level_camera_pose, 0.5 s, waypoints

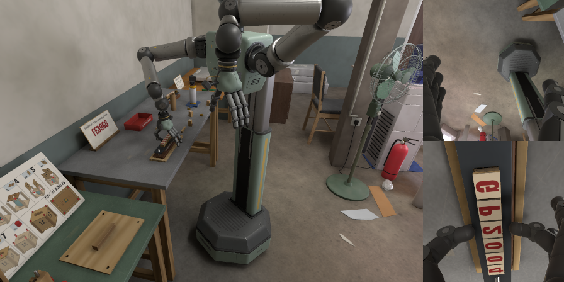R -264 711 1227, 2 100 -1, 98 -2 -22, 40, tips 0 -32 129, 23 78 145, 0 26 131, -23 79 145. L 47 326 739, 0 100 0, -60 0 80, 126, tips 0 76 145, 23 -74 147, 0 -74 147, -23 -74 147. Base. Camera 757, 0 50 87, 100 0 0
R434678557502600499598498478040t500500500i500500500m500500500r500500500 L512581435500600500440500580126t500500500i500500500m500500500r500500500 B500500500

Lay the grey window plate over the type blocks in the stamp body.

R434679557502600498598498478026t500497510i500507496m500501508r500507497 L512582435
